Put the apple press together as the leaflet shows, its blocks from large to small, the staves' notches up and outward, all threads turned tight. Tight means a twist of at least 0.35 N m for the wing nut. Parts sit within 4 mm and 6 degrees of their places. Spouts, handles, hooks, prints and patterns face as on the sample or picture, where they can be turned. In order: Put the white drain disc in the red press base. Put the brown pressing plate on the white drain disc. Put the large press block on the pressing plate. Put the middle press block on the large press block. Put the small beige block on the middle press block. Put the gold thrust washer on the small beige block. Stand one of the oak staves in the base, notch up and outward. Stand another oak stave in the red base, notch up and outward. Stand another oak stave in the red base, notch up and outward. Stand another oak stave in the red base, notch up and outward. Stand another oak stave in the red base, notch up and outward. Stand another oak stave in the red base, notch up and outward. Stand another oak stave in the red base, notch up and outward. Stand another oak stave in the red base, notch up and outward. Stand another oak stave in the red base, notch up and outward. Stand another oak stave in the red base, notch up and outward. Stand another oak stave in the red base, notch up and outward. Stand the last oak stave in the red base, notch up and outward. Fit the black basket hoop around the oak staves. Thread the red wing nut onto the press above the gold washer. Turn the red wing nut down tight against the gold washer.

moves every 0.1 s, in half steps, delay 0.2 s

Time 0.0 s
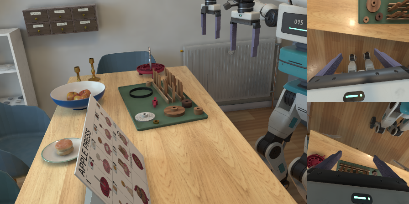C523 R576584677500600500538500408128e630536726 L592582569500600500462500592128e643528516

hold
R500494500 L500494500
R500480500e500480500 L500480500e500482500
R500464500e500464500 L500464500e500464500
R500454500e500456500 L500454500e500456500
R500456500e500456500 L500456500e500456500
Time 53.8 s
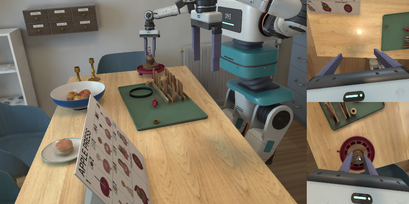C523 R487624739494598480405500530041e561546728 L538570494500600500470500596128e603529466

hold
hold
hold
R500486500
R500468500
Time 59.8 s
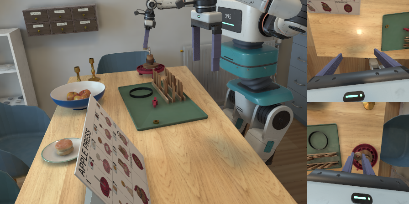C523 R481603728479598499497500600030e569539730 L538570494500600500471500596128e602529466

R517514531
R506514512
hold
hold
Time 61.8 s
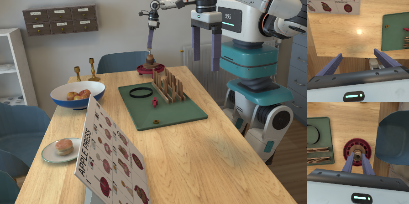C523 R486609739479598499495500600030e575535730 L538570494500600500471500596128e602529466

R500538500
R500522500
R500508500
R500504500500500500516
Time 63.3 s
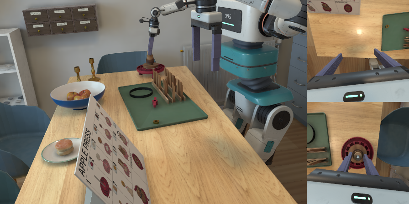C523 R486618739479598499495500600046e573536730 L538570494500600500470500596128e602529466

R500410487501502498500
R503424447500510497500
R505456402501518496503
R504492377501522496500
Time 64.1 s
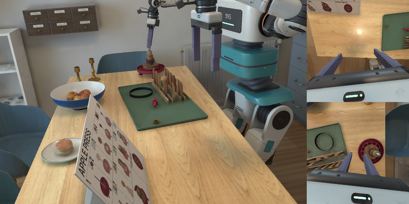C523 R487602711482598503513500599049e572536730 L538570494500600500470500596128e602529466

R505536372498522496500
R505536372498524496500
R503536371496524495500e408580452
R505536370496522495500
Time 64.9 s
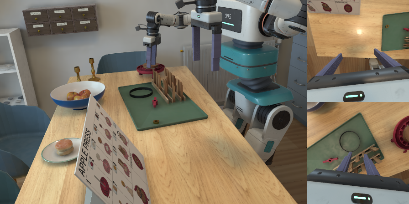C523 R489617654490599506545500589049e538565714 L538570494500600500470500596128e602529466

R505534370495522496500e437510408
R506534371497522498500e443508403
R506536371497522498500e454514396
R505534370495522496500e465518392
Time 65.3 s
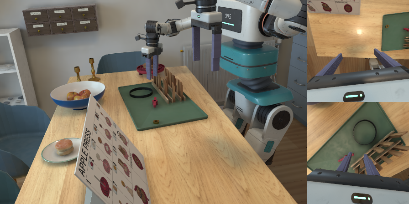C523 R490625626494600505560499580049e522572694 L538570494500600500470500596128e602529466

R505536370495522496500
R503536371496522499500
R505534370496522499500
R505534370494522498500
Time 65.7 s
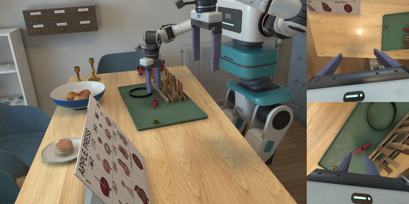C523 R491633598498600505572499569049e514575670 L538570494500600500471500596128e602529466

R503538371494522498500
R505538380494520498500
R502536396494518501500
R501532427494512501500
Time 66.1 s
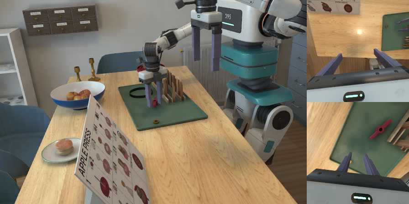C523 R492641570500600502583498556049e514578643 L538570494500600500470500596128e602529466

R501526460497508500500
R499516484
R499506494
hold
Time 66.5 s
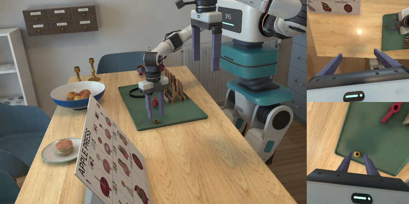C523 R493647556501600501587499549049e519578626 L538570494500600500471500596128e602529466

hold
hold
hold
hold
R500514500
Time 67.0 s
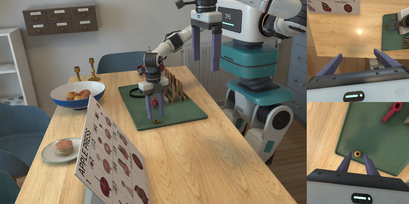C523 R492647556500600500587499549049e519578626 L538570494500600500471500596128e602529466

R498526499
R498532499497500500500
R498530499
R498518499
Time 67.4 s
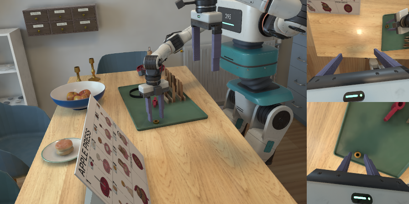C523 R492650556500600500587500549049e520579625 L538570494500600500470500596128e602529466

R500506500
R500500500
R500500500500500500460
R500500500500500500460
R500500500500500500460
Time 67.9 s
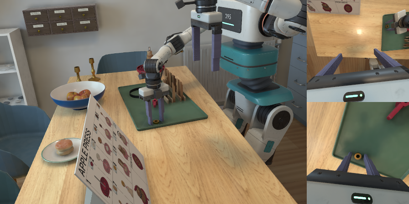C523 R492654556500600499587500549049e521581625 L538570494500600500470500596128e602529466

R500500500500500500460
hold
hold
hold
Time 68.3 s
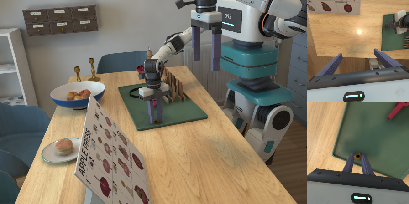C523 R492654556500600499587500549027e521581625 L538570494500600500470500596128e602529466

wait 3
R500484500
R499464502
R499434507
R500414520
R497414556500498500500
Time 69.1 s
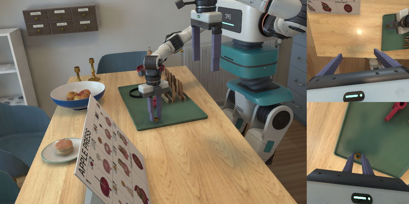C523 R492649556500600499587500549027e520579626 L538570494500600500471500596128e602529466

R497430596
R497450619
R496466626
R497474629e493484621
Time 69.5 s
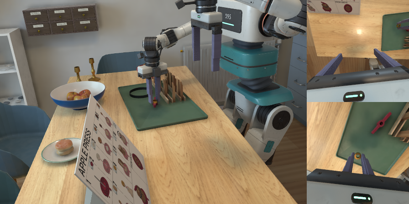C523 R491631571499600498587502550027e514575640 L538570494500600500471500596128e603529466

R497478632502498497500e501478622
R497480632
R495480630
R495480630
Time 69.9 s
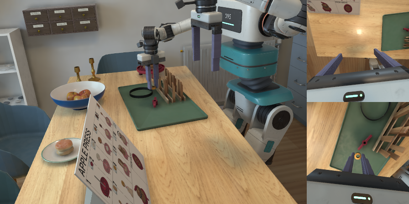C523 R491625599499600499586501551027e512573667 L538570494500600500471500596128e603529466

R497480632501498498500
R495480630
R494478629
R497478629
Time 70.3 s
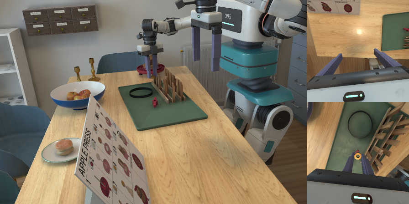C523 R490621627500600499586501551027e520569692 L538570494500600500471500596128e603529466

R497478629
R497478629
R495480628503498500500
R495478628
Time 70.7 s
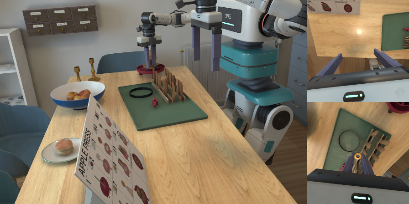C523 R489616655500600499586500551027e534562711 L538570494500600500470500596128e603529466

R497478629
R497478629500500500500
R494478629500498500500
R494478629
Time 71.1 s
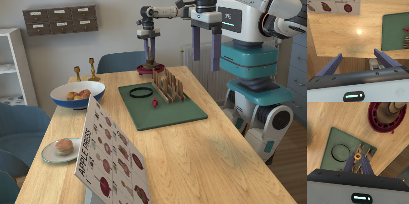C523 R489611683500600499585500552027e549553723 L538570494500600500470500596128e603529466

R495478628
R497478629
R495480628
R495486620502498501500
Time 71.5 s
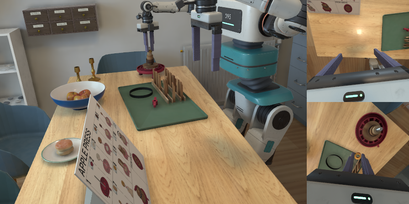C523 R488606711500600499585500553027e560547728 L538570494500600500470500596128e603529466

R496494603
R497502573
R497508543
R498506519
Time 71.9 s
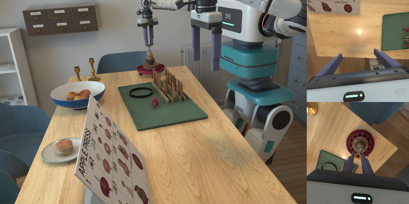C523 R487604736500600498585501553027e562545729 L538570494500600500471500596128e603529466

hold
hold
hold
hold
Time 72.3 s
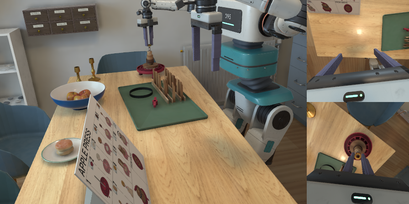C523 R487605739500600499584501554027e561546728 L538570494500600500470500596128e602529466

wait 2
R500506500501500498500
R499514502
R499518502
R500518500
hold
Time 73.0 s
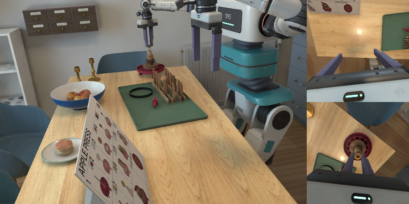C523 R487607740501600500584499554027e560546728 L538570494500600500471500596128e602529466

hold
R500500500
hold
R500502500
R500514500
R500526500
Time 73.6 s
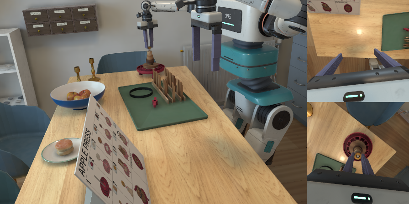C523 R487609740501600500584500554027e560546728 L538570494500600500471500596128e602529466

R500526500
R500518500
hold
R500504500498500499515
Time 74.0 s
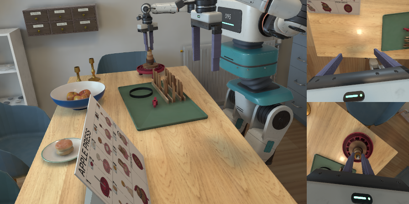C523 R487613740501600500584499554027e561546728 L538570494500600500471500596128e602529466

hold
hold
hold
hold
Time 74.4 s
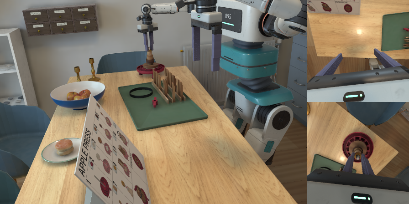C523 R487614740501600499584500554035e560546728 L538570494500600500471500596128e602529466

hold
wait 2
R500484500
R501464498
R503434492
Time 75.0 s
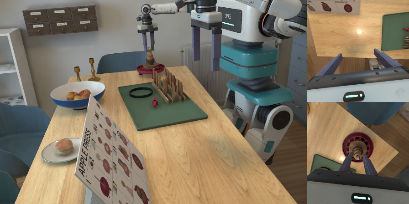C523 R487614740501600499584500554042e560547728 L538570494500600500470500596128e602529466

R506414479
R522434439502502501500
R537472400502504501484
R546506379e540480511
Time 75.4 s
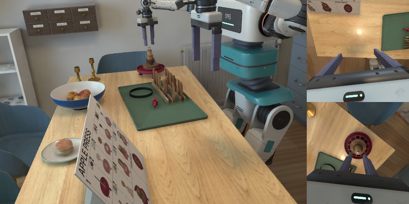C523 R487601737501600499584500554042e560546728 L538570494500600500470500596128e602529466

R545524376498502499500e524492506
R545534376497504498500
R545538376497504498500
R547538374498504499500
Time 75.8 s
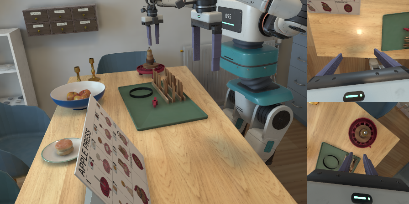C523 R496600714500600501586500552041e568542730 L538570494500600500470500596128e602529466

R547538374
R545538376498504499500
R544538375
R544540375
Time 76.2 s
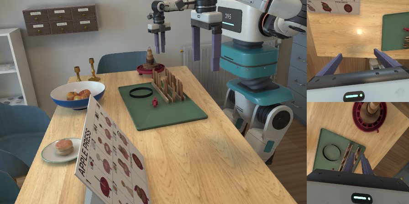C523 R505607687500600501587499550026e567543730 L538570494500600500470500596128e602529466

R545542380497502500500
R540544392497504500500
R534544407498504499500
R523540437
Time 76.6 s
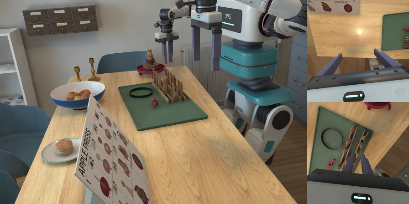C523 R515616661500600501588500548026e552552725 L538570494500600500470500596128e602529466

R512532469
R506518489
hold
hold
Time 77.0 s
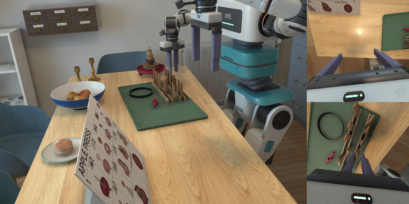C523 R519624647500600501589500546026e542562718 L538570493500600500471500596128e602529466

hold
hold
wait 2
R498504499500510500500e499494502
R500512497500518500500
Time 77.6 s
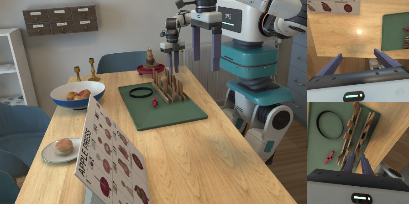C523 R520625646500600500589500546026e542562718 L538570494500600500471500596128e603529466

R500532497500518500500
R501552498500512500500
R501552498
R501540498
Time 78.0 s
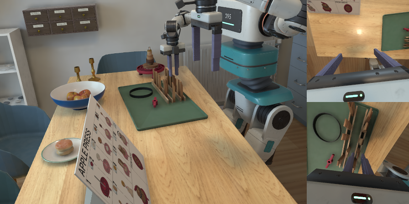C523 R520628646500600500593500537026e542563717 L538570494500600500470500596128e603529466

R500522500
hold
hold
R500500500500500500474
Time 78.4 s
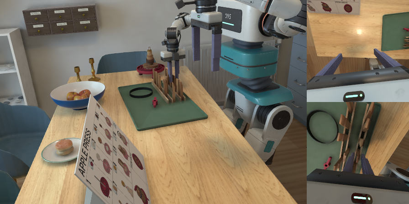C523 R520637646500600500594500535026e542565717 L538570494500600500470500596128e603529466

R500500500
hold
hold
hold
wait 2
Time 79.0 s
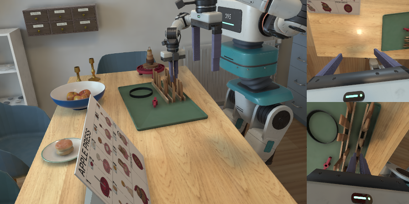C523 R520637646500600500594500535013e542565717 L538570494500600500470500596128e603529466

hold
R500486500499500502500
R500466500
R498438499
R499414502
R500394510500498500500
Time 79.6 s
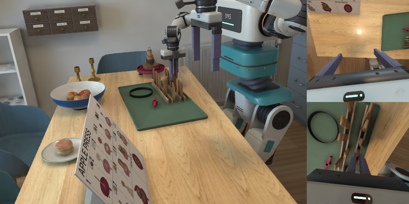C523 R520634646500600500594500535012e542564718 L538570494500600500470500596128e602529466

R500390523501496498500
R498414559501486498500
R495444598501478498500
R493470621500472500500
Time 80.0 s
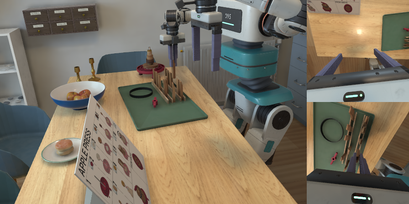C523 R520612648499600500593501537012e542558719 L538570494500600500470500596128e602529466

R489488625500472500500
R485496625500470500500e610444524
R480500624502470501500e587464512
R476502623502470501500e565472505
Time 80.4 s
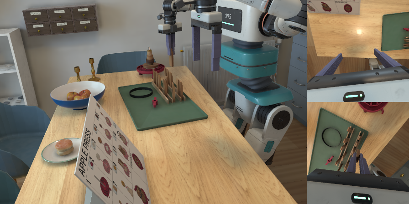C523 R519604668500600499586500551012e566542730 L538570494500600500471500596128e603529466

R471502622502470501500e543480500
R467502621502470501500
R463502620502468501500
R460502621503468500500
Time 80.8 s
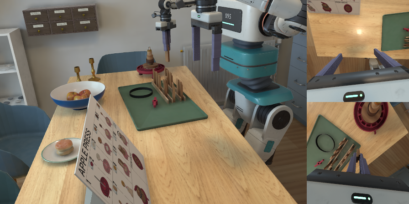C523 R514604698500600499571501570012e581536731 L538570494500600500470500596128e603529466

R457502618502470501500
R452504615502470501500
R448510614503470502500
R443522610504470501500
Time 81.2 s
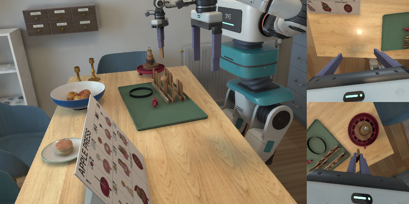C523 R505605725500600498553501585012e580536731 L538570494500600500470500596128e603529466

R446536600503472500500
R458558571502480501500
R473574542502488501500
R487564517
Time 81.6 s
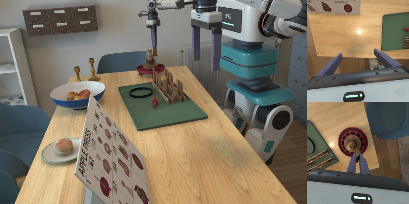C523 R494609749500600498534501594012e567543730 L538570494500600500470500596128e603529466

R494544501
R498522496502498501500
hold
hold
